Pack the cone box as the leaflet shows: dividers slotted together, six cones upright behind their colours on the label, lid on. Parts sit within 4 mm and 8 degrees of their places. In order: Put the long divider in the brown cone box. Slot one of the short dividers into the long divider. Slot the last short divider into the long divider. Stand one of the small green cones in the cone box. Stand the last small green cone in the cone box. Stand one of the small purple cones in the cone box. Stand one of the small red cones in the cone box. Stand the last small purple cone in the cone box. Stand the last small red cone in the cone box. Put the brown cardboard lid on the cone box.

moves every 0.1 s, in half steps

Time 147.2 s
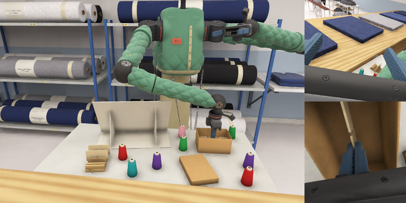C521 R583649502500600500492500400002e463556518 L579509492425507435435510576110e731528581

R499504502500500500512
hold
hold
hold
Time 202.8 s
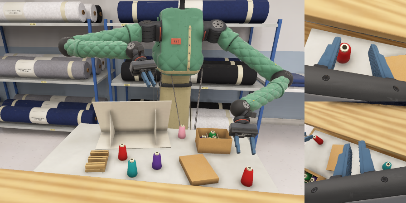C521 R499561465536558427410501456014e375532576 L599627435491559420401500511050e699579563

L525498458500484500500
L516498478500492500500
hold
hold
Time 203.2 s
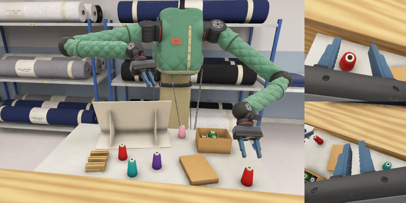C521 R499561465536558427410500456014e375531577 L601627431495560420400500506050e696579561

hold
L501524503
L502550501
L504556501
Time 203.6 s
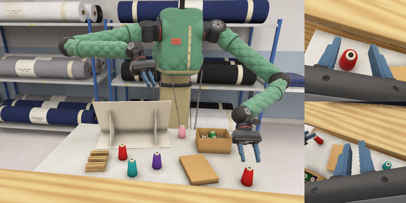C521 R499561465536558427410501456014e375531577 L601634430495560420400500506050e695581562

L503544503
L503530503
L501520503
L501510504
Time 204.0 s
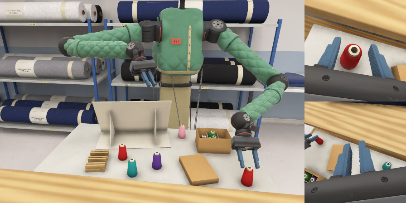C521 R499561465536558427410500456014e375531577 L601640430495560420400500506050e693584563

hold
hold
L502498501500498500460
L502498501500498500460
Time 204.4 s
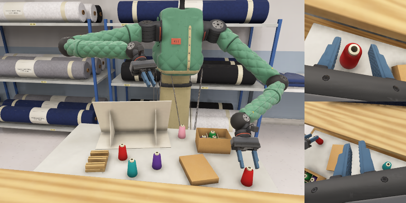C521 R499561465536558427410501456014e375531577 L601641430496560420400500505050e693585563

L501498503500500500460
L503498503500500500460
L503496503500500500474
hold
hold
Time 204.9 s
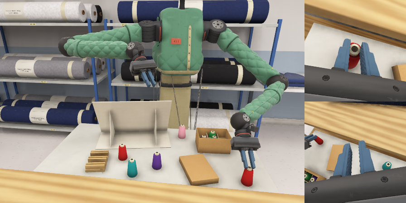C521 R499561465536558427410501456014e375531577 L602641431496560420400500505019e693585563

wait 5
L502496501
Le486508497
hold
hold
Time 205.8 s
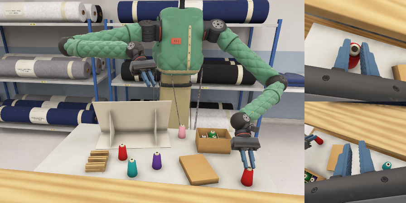C521 R499561465536558427410500456014e375531577 L601641431496560420400500505019e692586563

L504496501
L504490501
L502460501
L501426503
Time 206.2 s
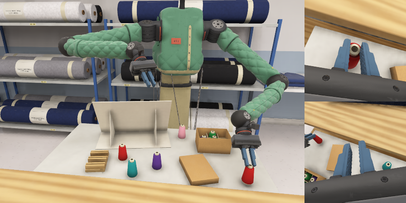C521 R499561465536558427410501456014e375531577 L602635430496560420400500505019e693584563

L500402506
L501396515500504500500
L499404540500512500500
L495428568500518500500
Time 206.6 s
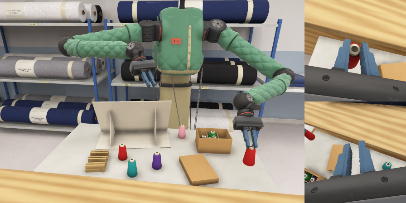C521 R499561465537558427410501456014e375531577 L601615436492560420401500511019e700575562

L493458593500524500500
L491484605499528502500
L491500611499530502500
L490506613500532500500
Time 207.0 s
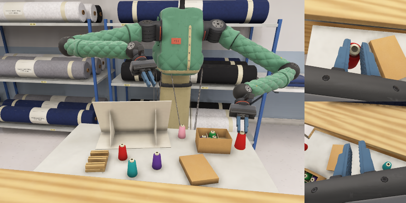C521 R499561465536558427410500456014e375531577 L599612459475559423405500531019e713569573

L490506613500532500500
L490506613500530500500
L490506615502530501500
L491504605502528501500
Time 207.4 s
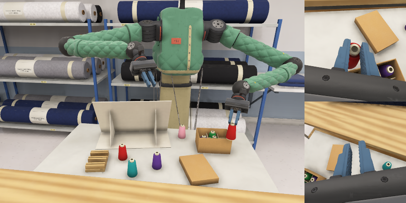C521 R499561465536558427410500456014e375531577 L597613482460560431414500550019e724562585

L493504587500524500500
L495504557499516502500
L497502533
L498500512500504500500
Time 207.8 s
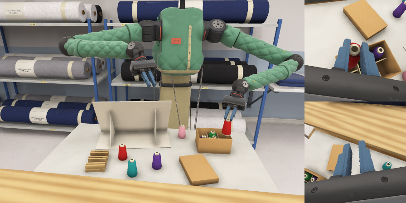C521 R499561465536558427410500456014e375531576 L596614492453559435419500558019e729558592

hold
hold
L501514504
L499530504
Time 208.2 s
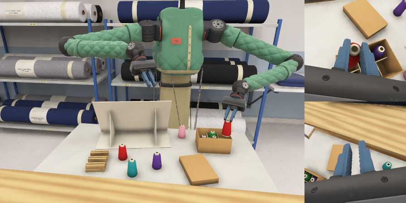C521 R499561465536558427410500456014e375531576 L596616492453559435419500559019e729559592

L499538504
L499540502
L501540503
L499544504
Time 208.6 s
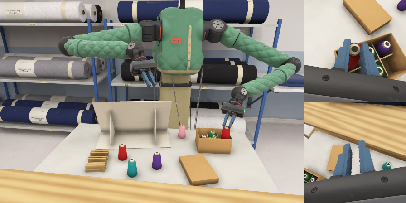C521 R499561465536558427410500456014e375531576 L596626492453559435419500559019e727563593

L501550503
L501556503
L501546503e485532501
L499534502e487526500
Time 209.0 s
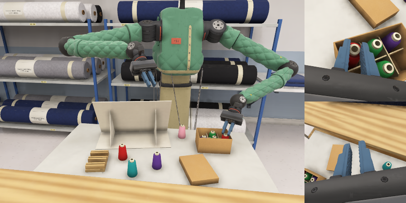C521 R499561465536558427410500456014e375531576 L596636492453559435419500559019e725569594

L501522503e489518496
L501514503500500500514
L499506502500500500506
L499500502
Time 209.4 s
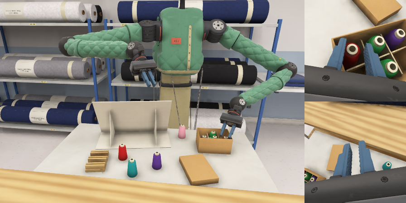C521 R499561465536558427410500456014e375531576 L596639492453559435419500559032e724572594

hold
hold
hold
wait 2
L499462502
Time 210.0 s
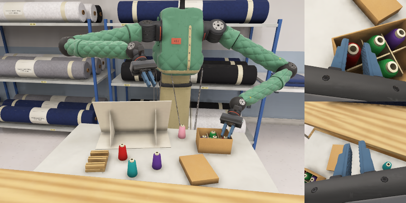C521 R499561465536558427410500456014e375531576 L596639492453560435419500559025e724572594

L492428499500502500500
L462428489500506500500
L426450476500510500526
L404472467500512500500
